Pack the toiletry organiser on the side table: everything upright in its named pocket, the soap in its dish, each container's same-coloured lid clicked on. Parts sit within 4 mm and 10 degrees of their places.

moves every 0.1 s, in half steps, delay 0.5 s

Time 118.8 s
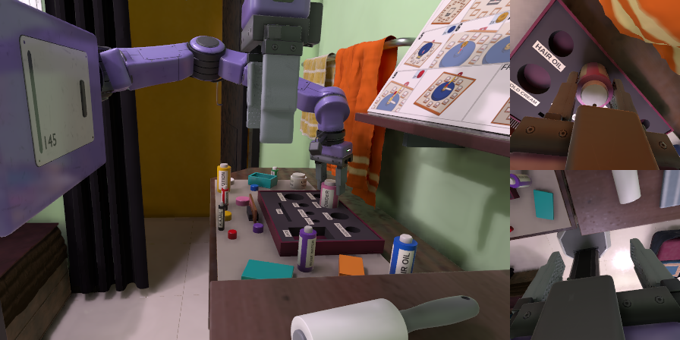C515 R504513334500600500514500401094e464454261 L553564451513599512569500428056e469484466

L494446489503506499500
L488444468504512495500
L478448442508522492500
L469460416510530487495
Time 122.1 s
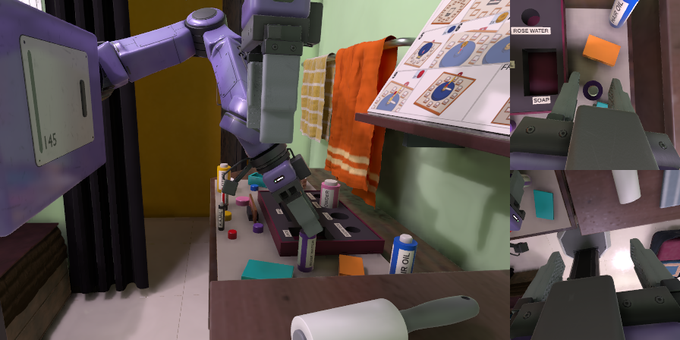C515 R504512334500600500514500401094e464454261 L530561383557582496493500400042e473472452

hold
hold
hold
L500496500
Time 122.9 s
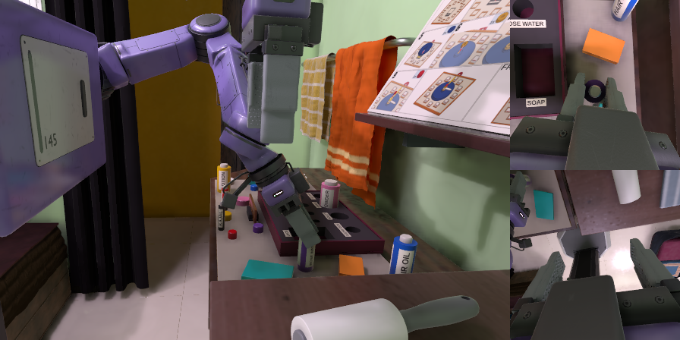C515 R504513334500600500514500401094e464454261 L530566383557582495492500400029e474474451

L551434553500490500500
L570442570500486500500
L584454583500484500500
L588468587500482500500
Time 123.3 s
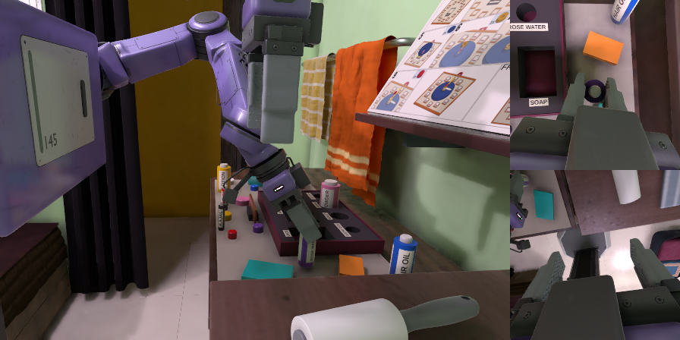C515 R504513334500600500514500401094e464454261 L530563383557582496492500400028e474473452

L589482590501482498500
L586496588501482498500
L572516574501484498500
L555534557500488500500
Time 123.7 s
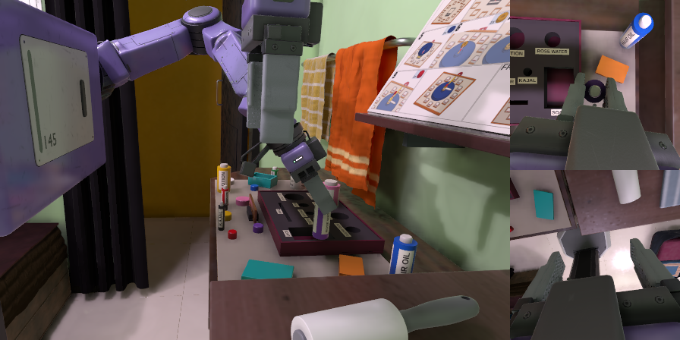C515 R504512334500600500514500401094e464454260 L537553391557582498497500400028e470469457

L535544535
L518546519
L507532505
hold
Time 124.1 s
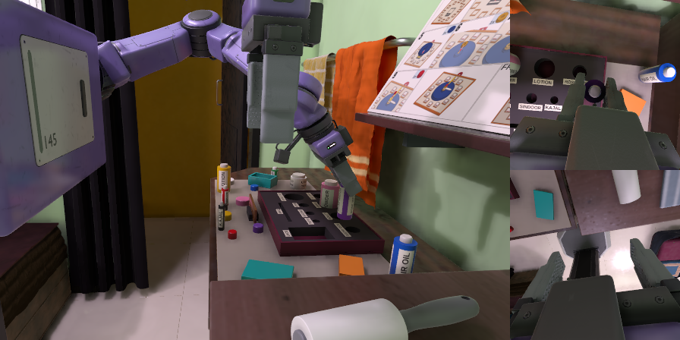C515 R504513334500600500514500401094e464454260 L554549407557582505509500400028e468471460

L498504499
hold
hold
hold
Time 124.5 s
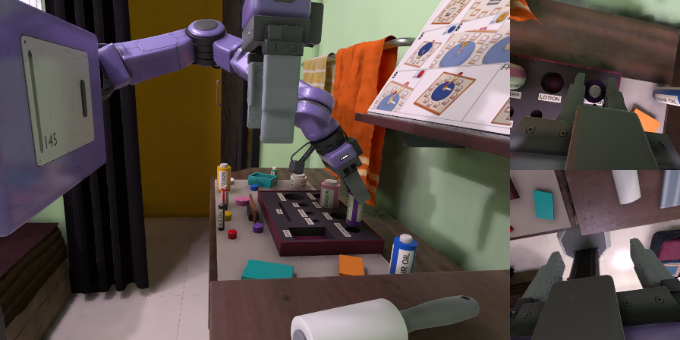C515 R504513334500600500514500401094e464454260 L560556414556582507513500401028e471476460

L500500500
L500504500
L500508500
L500510500
L500510500
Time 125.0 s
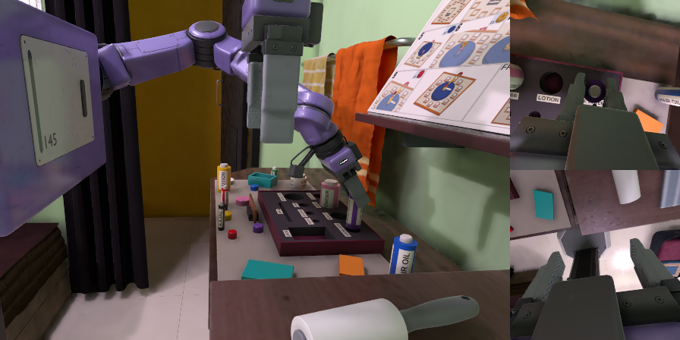C515 R504513334500600500514500401094e464454261 L560558414557582507513500401028e471477459

L500512500
L500512500
L500512500
L500512500
L500512500
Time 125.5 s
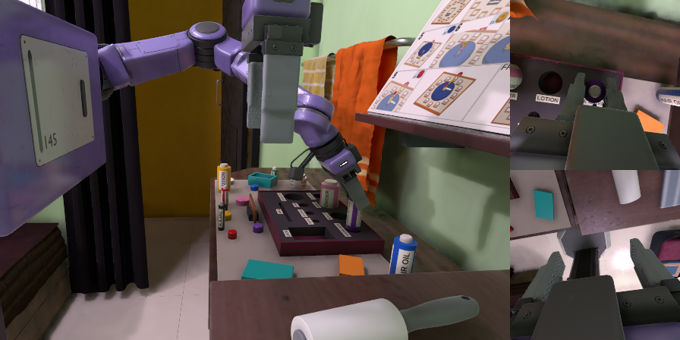C515 R504513334500600500514500401094e464454261 L560559414557582507513500401028e472477459

L500512500
L500512500
L500512500
L500512500
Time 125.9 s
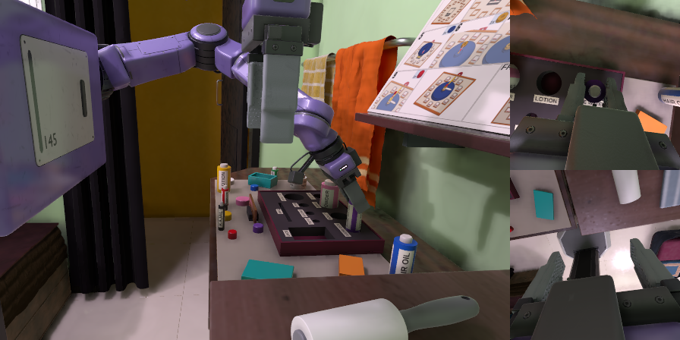C515 R504513334500600500514500401094e464454261 L560561414557582507513500401028e472478459

L500510500
hold
L498502499
hold
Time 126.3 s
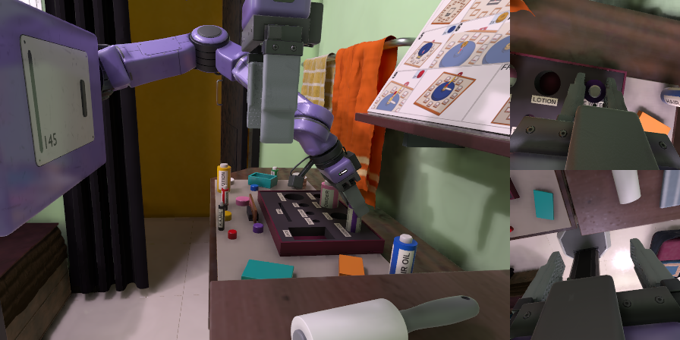C515 R504513334500600500514500401094e464454261 L560563414557582507513500401028e473479459

hold
hold
L500500500500500500510
L500500500500500500509
